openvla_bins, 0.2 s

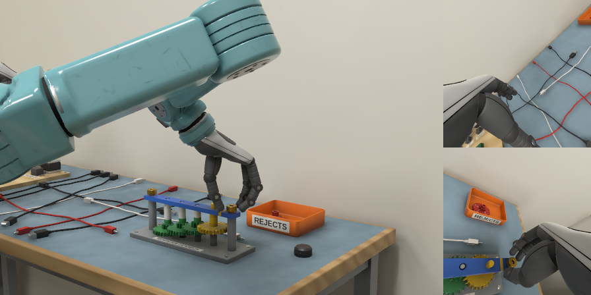R 16 99 1045, 1 98 17, 97 -5 22, 23, tips 15 27 124, 24 65 125, 6 66 125. L -448 -54 1298, 1 99 17, -62 14 -77, 96, tips 15 12 123, 21 -106 124, 4 -106 125. Base. Camera 375, -1 -98 -17

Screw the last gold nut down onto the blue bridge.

127 128 128 127 49 114 61 129 128 128 128 128 128 128 128 128 128 128 128 128 128 128 255 128 128 128 128 128 128 128 128 128 128 128 128
